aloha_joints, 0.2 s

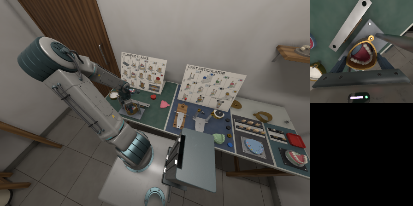R joints 15 37 -48 133 54 33 31, 262 -301 67, 0 0 -100, -68 74 0, 90. Torso joints 581. Base. Head -74 54. Camera -55 79 734, 17 -57 -80, -96 -28 0
[0.260, 0.641, -0.842, 2.317, 0.944, 0.582, 0.549, 0.82, 0.581, 0.000, 0.000, 0.000, -1.283, 0.934]

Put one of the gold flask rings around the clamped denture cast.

[0.263, 0.643, -0.838, 2.317, 0.948, 0.579, 0.546, 0.73, 0.582, 0.000, 0.000, 0.000, -1.283, 0.934]
